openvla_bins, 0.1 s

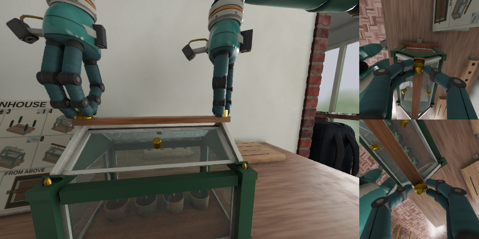R 83 -24 241, 0 99 13, 39 -12 91, 28, tips 0 -23 146, 12 22 146, -12 22 147. L -165 -21 211, 1 99 14, -15 -13 98, 18, tips 0 18 144, 12 -19 146, -12 -16 145. Base. Head -38 8. Camera 248, 0 -99 -14

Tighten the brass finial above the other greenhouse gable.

128 128 128 128 128 128 55 128 128 128 128 128 128 128 128 128 128 128 128 128 128 128 45 128 128 128 128 128 128 128 128 128 128 128 128 128 128
